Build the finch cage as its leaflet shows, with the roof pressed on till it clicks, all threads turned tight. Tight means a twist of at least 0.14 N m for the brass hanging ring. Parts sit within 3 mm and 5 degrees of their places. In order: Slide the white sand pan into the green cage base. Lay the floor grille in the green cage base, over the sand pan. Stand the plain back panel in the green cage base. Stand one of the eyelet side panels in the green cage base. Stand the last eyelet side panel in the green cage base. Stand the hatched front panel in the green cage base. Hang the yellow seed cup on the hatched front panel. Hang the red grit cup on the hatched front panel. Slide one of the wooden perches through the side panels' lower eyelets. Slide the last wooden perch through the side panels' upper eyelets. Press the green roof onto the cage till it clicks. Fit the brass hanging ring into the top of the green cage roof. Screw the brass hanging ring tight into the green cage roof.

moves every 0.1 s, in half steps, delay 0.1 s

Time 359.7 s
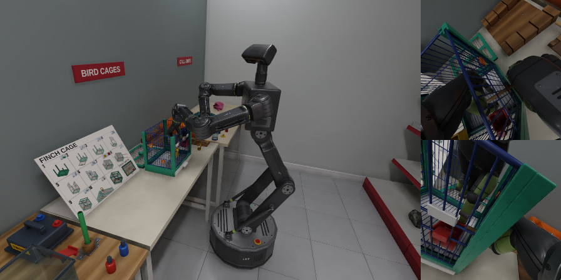C524 R462656569476596488407480531005t515536624i523556626m506556626r490543556l478542551e497580635 L456648552536593490589463473011t515472624i515435625m507457574r490460566l479461560e497597483

L502532500
L500532502
Rt503514495i499493497m500494496 L500530502
L502528500500498502500e503508503
L502514500
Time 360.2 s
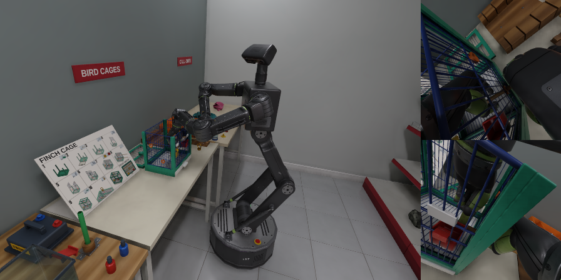C524 R462656569476596488407480531005t515536624i523556626m506556625r490543556l478542551e497580635 L455657552536593490589462473011t515472624i515435625m507457574r490460566l479461560e498601484

hold
L502498500
Lt500495500i500504500
hold
Lt500495500i500505500
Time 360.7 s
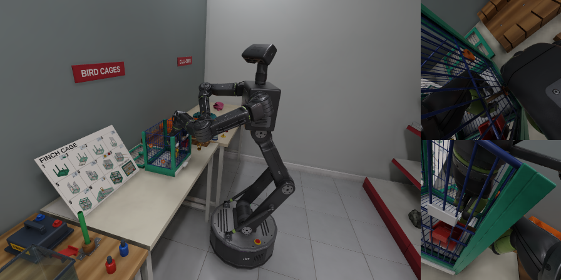C524 R462656569476596488407480531005t516536624i524556625m507556625r490543556l478542551e497580635 L455659552536593490589463474008t515469624i515437625m507457574r490460566l479461560e498601484

Lt500495500i500505500
Lt500495500i500505500
Lt500495500i500505500
Lt501500500i500505500
Li501505500
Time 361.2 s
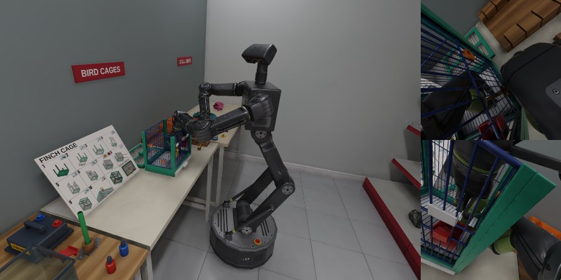C524 R462656569476596488407480531005t516536624i524556625m507556625r490543556l478542551e497580635 L456659552536593490589463474000t515464625i516444626m507457574r490460566l479461560e498601484

Lt501496499i501503499l500500499
Lt500494498m500500498r500500498l500499498
Lt500492499i500502499m500500497r500500497
Lt500494499m500500497r500500497l500500498
Li500504499m500500497r500499498l500500498
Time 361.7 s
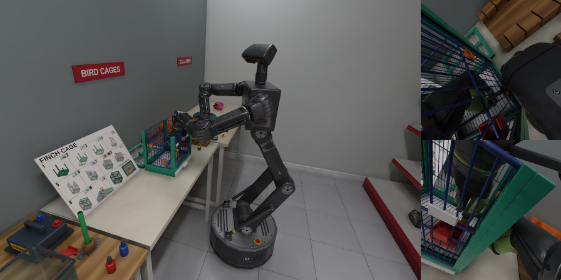C524 R462656569476596488407480531005t516536624i524556625m507556625r490543556l478542551e497580635 L456659552536593490589463474000t515462625i517447626m507457572r490460564l479460558e498601484

Rm499495498 Lt501496499r500499498
Li501504499
Li501503499
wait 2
Lt500498499i500501499
Lt500501500i499500500
Lt500502500i500498500
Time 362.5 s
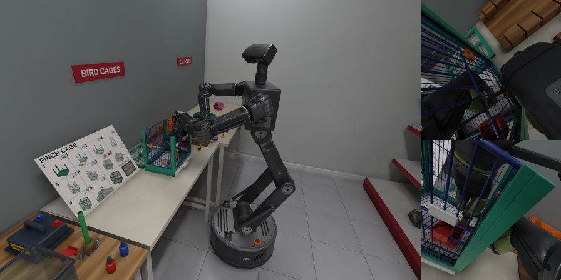C524 R462656569476596488407480531005t516536624i524556625m506556625r490543556l478542551e497580635 L456659552536593490589463474000t515463625i517447625m507457569r490459562l478461556e498601484

Lt500504500i500496500
Lt500508500i499490500m500500501r500500501l500500501
Lm500500503r500500502l500500502
Lt500503499i499494500m500500502r500501503
Lm500500502r500500502l500500502
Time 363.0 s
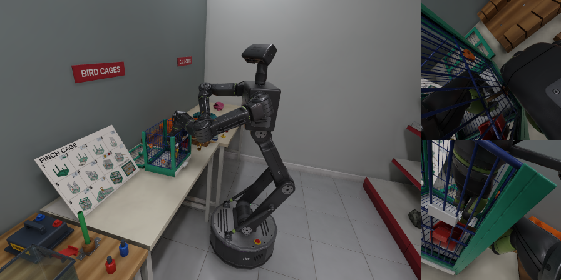C524 R462656569476596488407480531005t516536624i524556625m506556625r490543556l478542551e497580635 L455659552536593491589463474009t515470624i516437625m507457572r490460564l478461558e498601484

Lt500499500m500500502r500500502
Ll501500501
hold
hold
L500492500
L498488500
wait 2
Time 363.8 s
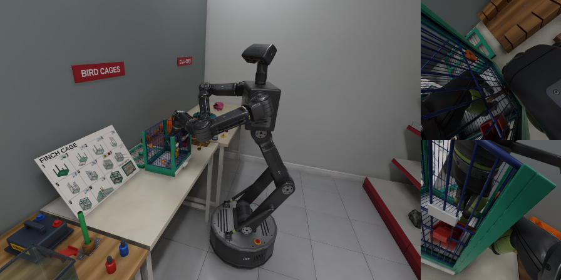C524 R462656569476596488407480531005t516536624i524556625m506556625r490543556l478542551e497580635 L455658552536593490589463474008t515470625i516437625m507457574r490459566l479461559e498601484

Lt500494500i500504500
hold
Lt500494500i500505500
Rt501514495m500495498 Lt500499499i500505500
Li500505500
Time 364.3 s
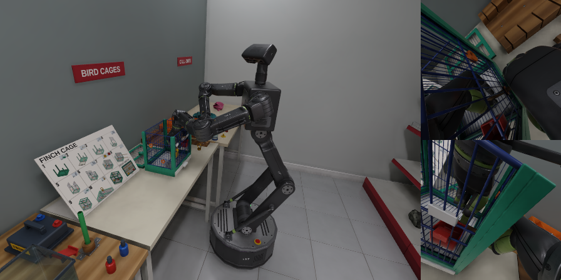C524 R462656569476596488407480531005t516536624i524556625m506556625r490543556l478542551e497580635 L455658552536593490589463474001t515465625i516441625m507457574r490459566l479461559e498601484

Li500505500
Li501505500
Lt500498499i500502499
Lt501495499i501503498m500500499r500500498l500500499
Lt501494499i501503498m500500497r500500497l500500498
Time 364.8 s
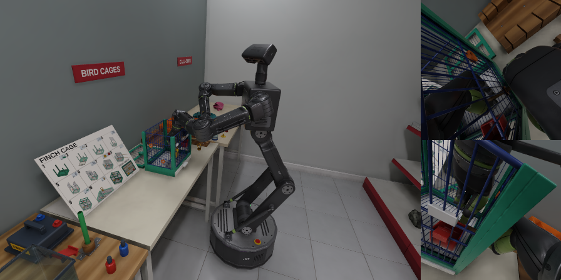C524 R462656569476596488407480531005t515536624i524556625m506556625r490543556l478542551e497580635 L455658552536593490589463474000t515467624i516446626m507457574r490459566l479461559e498601484

Ll500500497
Lm500500497r500500498
L501496502t500496499
hold
hold
hold
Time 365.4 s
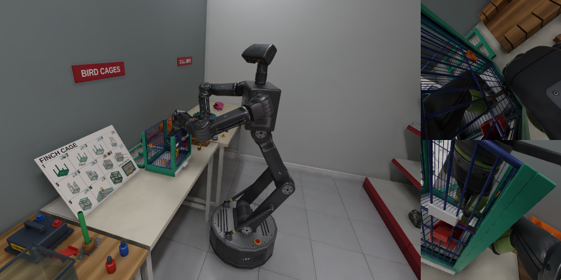C524 R462656569476596488407480531005t515536624i524556625m506556625r490543556l478542551e497580635 L455658552536593490589463474000t515465624i517446625m507457570r490459562l479461556e498601484

hold
Lt500498500i500502500
Lt501500500i500501500
Lt500502500i500498500
Lt500504500i500496500
Lt500505500i499492500m500500501r500500501l500500501
Lm500500502r500500502l500500502
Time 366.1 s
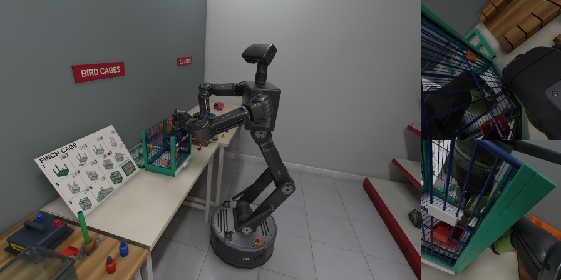C524 R462656569476596488407480531005t515537624i524556625m506556625r490543556l478542551e497580635 L455657553536593491589463474004t514468625i517443625m507457570r490459562l479461556e498601484

Lt501501500
Lm500500502r500500502l500500502
Lt500499500m499500502r500500502
Lm499500502
Lm500500502
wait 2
L502496499
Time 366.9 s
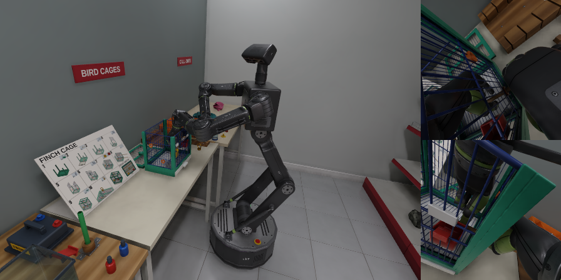C524 R462656569476596488407480531005t515537624i524556625m506556625r490543556l478542551e497580635 L455657553536593490589463474008t515470625i516437626m507457574r490459566l478461559e498601484

L503494497500500498500
hold
hold
hold
Lt500494500i500505500
hold
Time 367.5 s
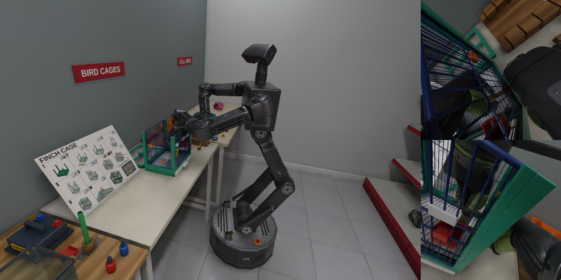C524 R462656569476596488407480531005t515537624i524556625m506556625r490543556l478542551e497580635 L455657552537593491589462474007t515469625i516438626m507457574r490459566l478461559e498600484

Lt500494500i500506500
Lt500494500i500506500
Lt500499500i501506500
Lt501496498i501504498m500500499r500500499
Lt501495498m500500497r500500498l501500498
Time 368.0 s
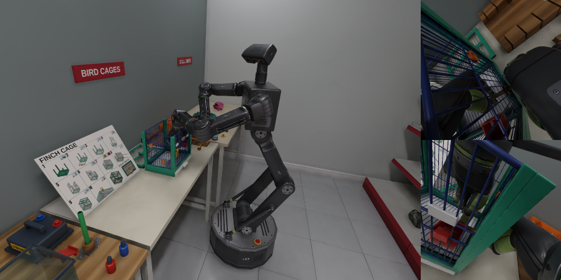C524 R462656569476596488407480531005t515537624i524556625m506556625r490543556l478542551e497580635 L455657552537593491589462473000t515466625i516444626m507457574r490459566l478461559e498600484

Lr500500497
Lm500500497l500500498
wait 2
Rt501507498i500496499m500497499 Lt501493498i501506498m500500498r499499498l500499498
Rt501500500i500499500m500499500 Li501507498m500500497r500500497
Rt500498500i500502500m500502500 Lm500500497r500500497l501499498
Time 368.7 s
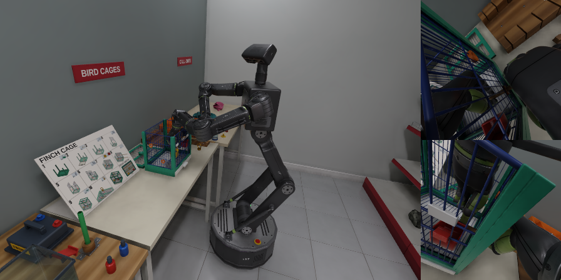C524 R462656569476596488407480531005t515536624i524557626m507556626r490543556l478542551e497580635 L455657552537593491589462473000t515464624i516443625m507456569r490459562l478460556e498600484

Rt500496500i500504500m500504500 Lm500500497r500499497l501499498
Rt500493500i500509500m500509500r500499502l500499501 Lt501493498m500500497l500499498
Rt500493500r500497503l501498505
Rt500496500i500504500r500498506l500499504
Rt500499500r500499504l500499503
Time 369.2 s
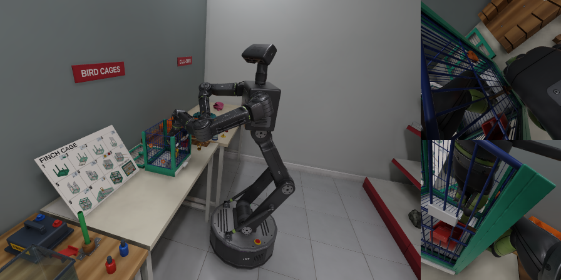C524 R462656569476596488407480531022t515528624i524565626m507565626r490541558l478540553e497580635 L455657552537593491589462473000t515464624i516443625m507456565r490458558l478459553e498600484

Rl500499504
Rr500500502l501499504
Rr500500502l501500504
Rr500500502
Rr500500502
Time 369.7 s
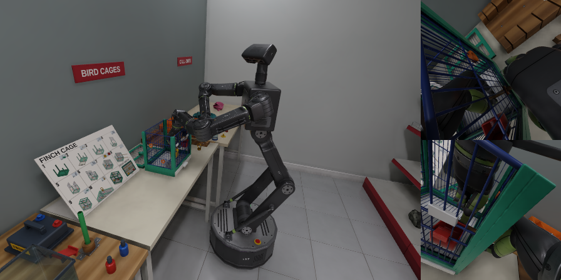C524 R462656569476596488407480531023t515528624i524565626m507566626r490540563l479539559e497580635 L455657552537593491589462473000t515464624i516443625m507456565r490458558l478459553e498600484

R503484507r500500502
R506460518r500500502
R512444538 L499496487
R520446562e523456567 L494496466498502501500
R523456569e531458571 L488498448495502503500
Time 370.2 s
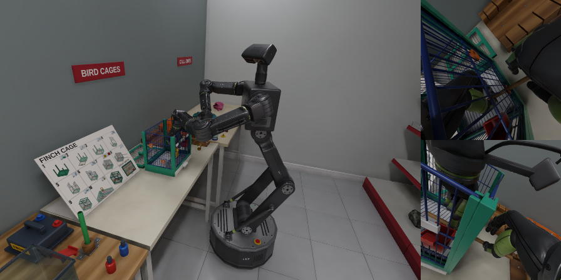C524 R464647577475596488407480531023t515528624i524565626m507566626r490540566l479539560e500574644 L454657549536593490589462473000t515464624i516443625m507456565r490458558l478459553e499600482

R520468556 L486498439493502503500
R514482536 L486498435494502501500
L484494435494504501500
R501498502 L486498439
L488498446496502501500
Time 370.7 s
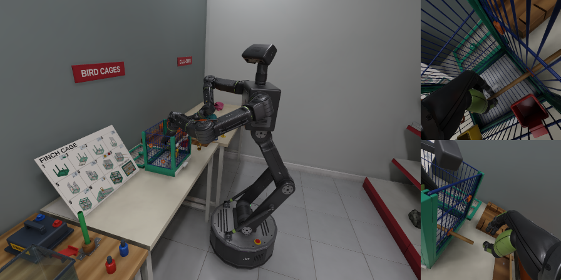C524 R466642586475596488407480530023t515528624i524565626m507566626r490540566l479539560e504570653 L450657532535592484589462473000t515464624i516443625m507456565r490458558l478459553e501598473

L493498461
hold
hold
hold
hold
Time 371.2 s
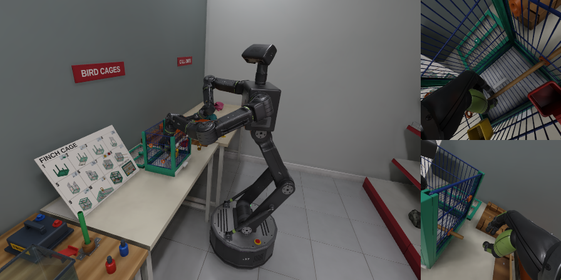C524 R467642586476596488407480530023t515528624i524565626m507566626r490540566l479539560e504570653 L449657527534592483589462473000t516464624i516443625m507456565r490458558l478459553e502598470

hold
L498498491500500502500
L495496485
L494496480e502492492
L494498480e502492492
L495498478
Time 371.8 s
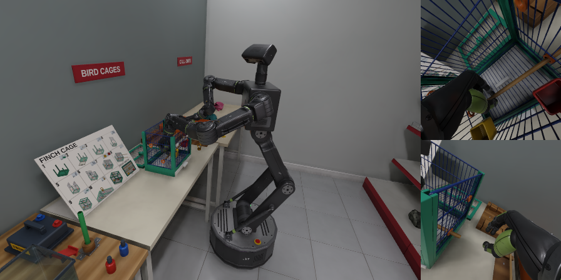C524 R466642586476596488407480530023t515528624i524565626m507566626r490540566l479539560e504570653 L447656524534593482589463473000t516464624i516443625m507456565r490458558l478459553e503597468

L495498478
L497496485
hold
hold
hold
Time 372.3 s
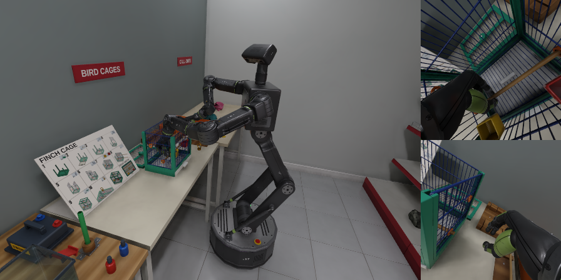C524 R466642586476596488407480530023t515528624i524565626m507566626r490540566l479539560e504570653 L446656520533593483589463473000t516464624i516443625m507456565r490458558l478459553e504596467

hold
hold
L503498503
L503498505
hold
hold
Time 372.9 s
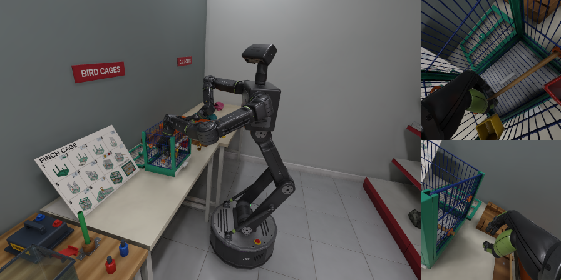C524 R466642586476596488407480530023t515528624i524565626m507566626r490540566l479539560e504570653 L446657521533593483589463473000t516464624i516443625m507456565r490458558l478459553e504597467

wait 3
Lt500496499i500504499
Lt501500500i500501500
Lt500502500i500498500
Lt500504500i500496500
Lt500506500i500493500m500500502r500500502l500500501
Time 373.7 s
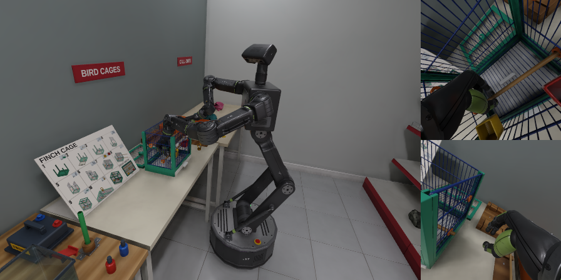C524 R466642586476596488407480530023t515528624i524565626m507566626r490540566l479539560e504570653 L446657521534593482589463473002t516466625i516441626m507456565r490458558l478459553e503597467

Li499494500m500502504r500502503
Lt500503500i499497500m500500507r500503504l501503503
Lr500502504l501502504
Lr500500502l500500503
Lm499500502r500500502l500500503
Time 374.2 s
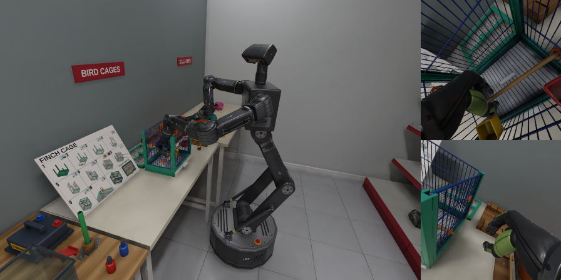C524 R466642586476596488407480530023t515528624i524565626m507566626r490540566l479539560e504570653 L446657521534593482589463473010t516471625i515436626m507456572r490461563l479460557e503597467

Lm499500502r500500502
Lr500500502l501501502
Lr500499501
R504500507500492498500 L499484504r500499501l500500501
R508508520503478497500 L494460507
R514516536503460495500 L492430515
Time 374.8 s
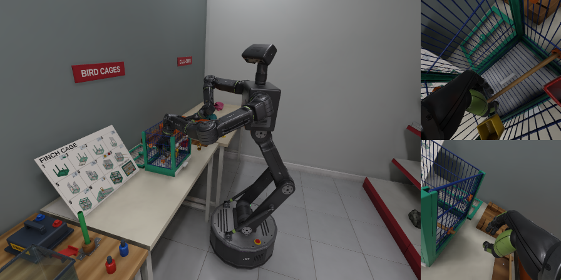C524 R467643587478597488405481523023t515528624i524565626m507566626r490540566l479539560e507569657 L445653521534593483589463473010t516471625i515436626m506457574r490460566l479461560e503595467

R521522552506444491500e574500595 L495408523
R525526561507432489500e595514602 L498392528
R526530564507428487500e600522591 L502386527
R525530561507430489500e578504561 L503386521e491470514
R522528554507434489500e543468528 L504390511501502502500e487446513
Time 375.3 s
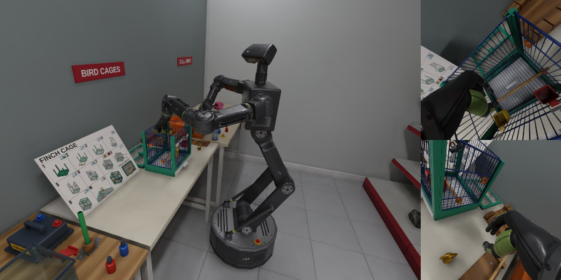C524 R473651602496599486407491465023t515528624i524565626m507566626r490540566l479539560e528571679 L445625528533593483589463473010t516471625i515436626m506457574r490460566l479461560e498584471

R520524546506440491500e505440497 L505398503e492438506
R513514534503454495500e486442482 L508424502503504505500
R507508522503470497500e485464484 L514466503507508506500
R507504516503478497500e495486495 L514486501508508508500
R509504514505480497500e500500500 L514490501508508510500
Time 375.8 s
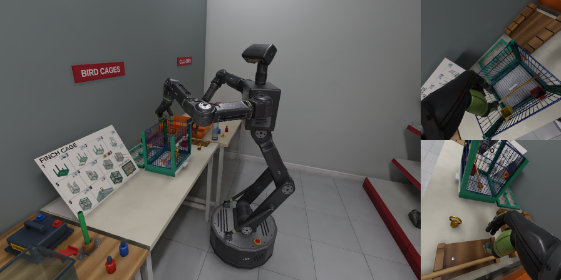C524 R476655612505599490426497433023t515528624i524565626m507566626r490540566l479539560e529561678 L446610529527595485589469467010t516471625i515436626m506457574r490460566l479461560e498576469

R509508512503482497500e501508502 L516492504508510510500
R509508512503482497500e510526511 L516490504508510510500
R509506512503480497500 L514490503508510508500
R509506514502480499500 L514490503508510508500i500499500
R513512526503468495500e521554517 L525490508516518518500
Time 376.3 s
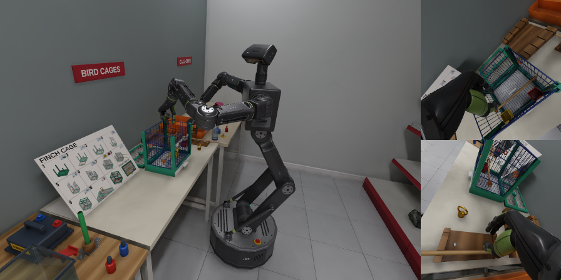C524 R478658616509599494439501421023t515528624i524565626m507566626r490540566l479539560e532567681 L449608531517598490588480457010t516471625i515436626m506457574r490460566l479461560e501578464

R519520541506450491500 L540490512526530531500t500501500
R521520540504450493500 L551488512532536538500
R514512526503462497500 L551488512532536538500
R507506514503478497500 L543490510528530531500
L529492507522522522500
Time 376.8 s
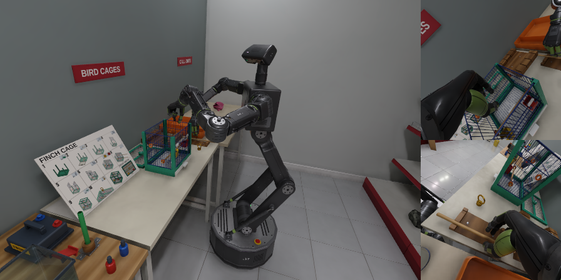C524 R482662624516599502470506405023t515528624i524565626m507566626r490540566l479539560e534576682 L459605535486598514572519433011t515472625i515435626m506456574r490460566l479461560e515587448

L516496504511514513500
L508498502505506505500
hold
hold
hold
hold
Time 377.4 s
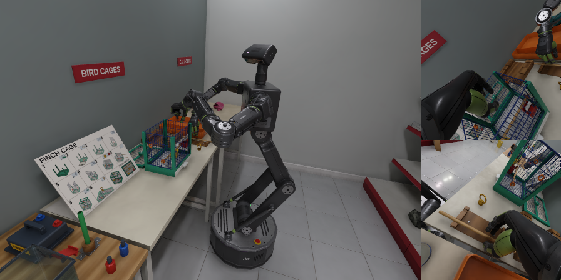C524 R481662624516599502470507405023t515528624i524565626m507566626r490540566l479539560e533576682 L461605536482596520566527430011t515472625i515435626m506456574r490460566l479461560e519588445

hold
hold
L500500498
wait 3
R496516489
R490534481
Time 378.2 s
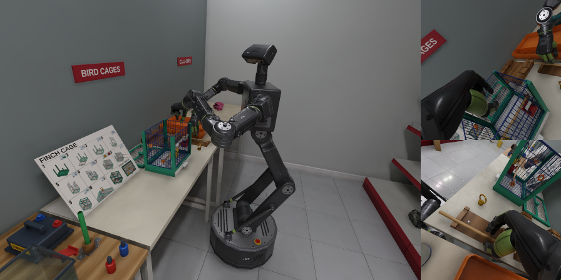C524 R481663624516599502470507405023t515528624i524565626m507566626r490540566l479539560e532577681 L461605536482596520566527430011t515472625i515435626m506456574r490460566l479461560e519589445

R492542484500498500500
R497536493
R502522499
hold
hold
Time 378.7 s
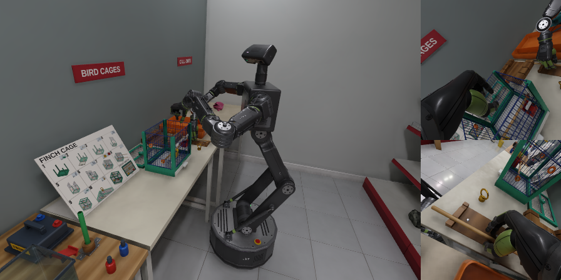C524 R480671622516599502471507405023t515528624i524565626m507566626r490540566l479539560e529581679 L461605536482596520566527430011t515472625i515435626m506456574r490460566l479461560e519589445

Rt500504500i500493499m500494499
hold
Rt500504500i500494500m500494500
Rt500504500i500496500m500496500
Rt500504500i500496500m500495500
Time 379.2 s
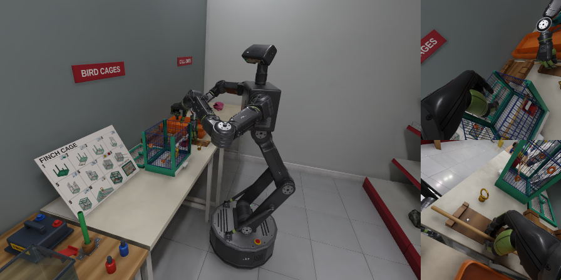C524 R480671622516599502471507405011t515533624i524558625m507559625r490540566l479539560e529581679 L461605536482596520566527430011t515472625i515435626m506456574r490460566l479461560e519589445

Rt500504500i500495500m500495500
Rt500504500i499500500m499500500
Rt500503499i499498499m499498499
Rt500508497i498496498m500496498r500500498l500500498
Rt501513495i498492497m500493496r500500497
